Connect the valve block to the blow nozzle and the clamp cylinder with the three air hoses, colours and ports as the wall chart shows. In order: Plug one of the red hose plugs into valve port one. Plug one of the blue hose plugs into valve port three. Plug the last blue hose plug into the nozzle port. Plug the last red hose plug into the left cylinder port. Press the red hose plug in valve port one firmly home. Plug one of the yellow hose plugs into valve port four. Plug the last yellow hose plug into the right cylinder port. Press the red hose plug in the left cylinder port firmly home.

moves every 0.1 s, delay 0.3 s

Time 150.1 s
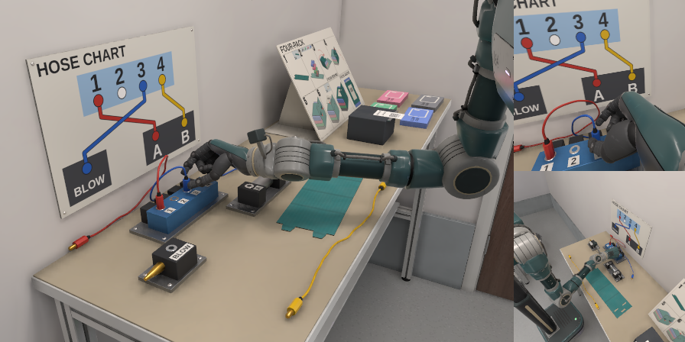C526 R469601464419556483457462582011t515528624i515565625m507543574r490540566l479539559e602588446

R521491510490499494500
hold
hold
R499499498500500500500
R501498500500501499500
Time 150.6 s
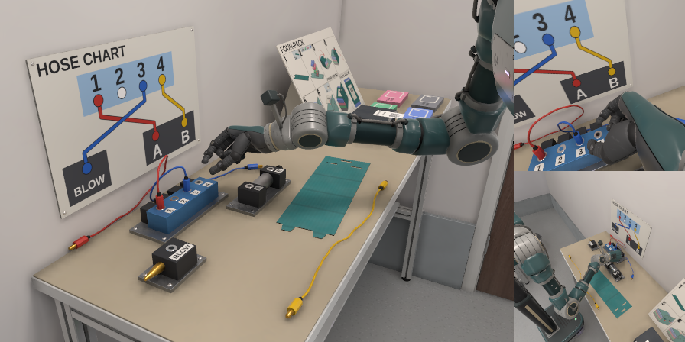C526 R480597470426560468453489588015t515525624i515568625m507543574r490540566l479539559e610580467

R502490506503502494500
R502483512505504488500
R502484516506505485500
R503491517506504484500
R503495518507504483500e480487520
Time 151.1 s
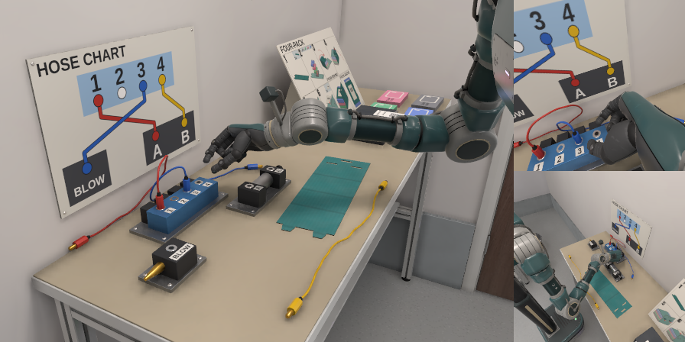C526 R480596470429563470454490588015t515525624i515568625m507543574r490540566l479539559e609579468

R503497518507505483500
R503500517506505483500
R503502516505504483500
R503501515505504483500
R503502515506504483500
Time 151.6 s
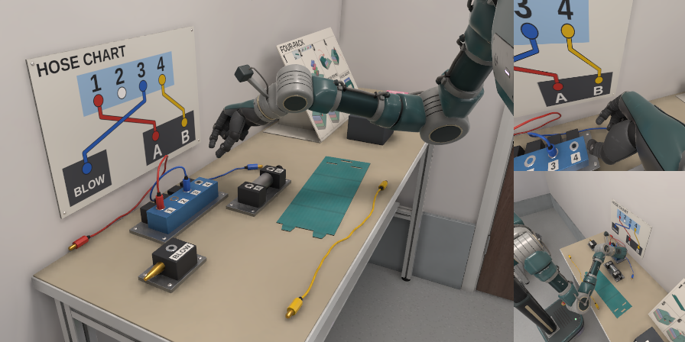C526 R482592481448584484459492591015t515525624i515568625m507543574r490540566l479539559e598574478

R502503514505504482500
R502504514505504482500
R502504514505504483500
R503505514505504483500
R503505514505504483500
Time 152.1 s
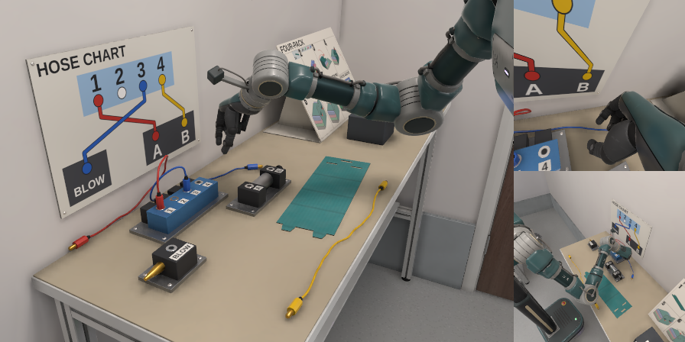C526 R484594490475597496464494593015t515525624i515568625m507543574r490540566l479539559e586570480

R503506513504504482500
R503507513504504482500
R504507514504504483500
R505509515504503483500
R505510514504503482500
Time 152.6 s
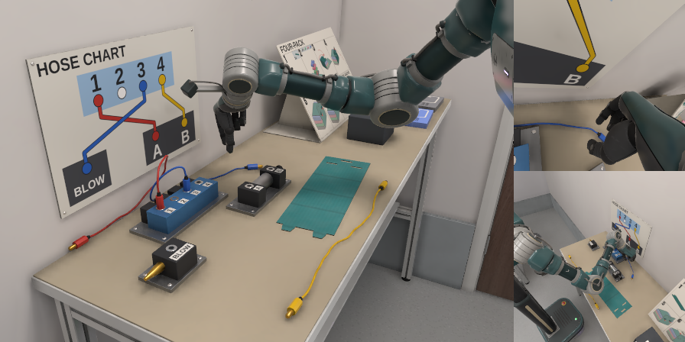C526 R486598498506600505469497595015t515525624i515568625m507543574r490540566l479539559e573566480

R506512514503503482500
R507513514503503483500
R509516513503503484500
R510516509503503485500
R507510505502502491500
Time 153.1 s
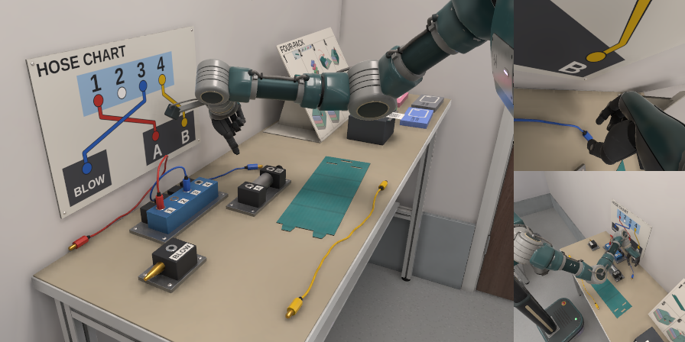C526 R489603507538592511475499597015t515525624i515568625m507543574r490540566l479539559e561561478

R503503500
hold
hold
hold
hold
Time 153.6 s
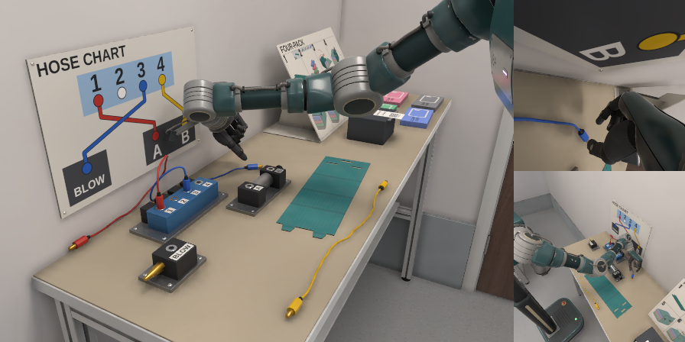C526 R493609512556582512479500598015t515525624i515568625m507543574r490540566l479539559e554558475

R507511500500498500500
R513521501500497500500e512506504
R514523502
R509517501
R505510499
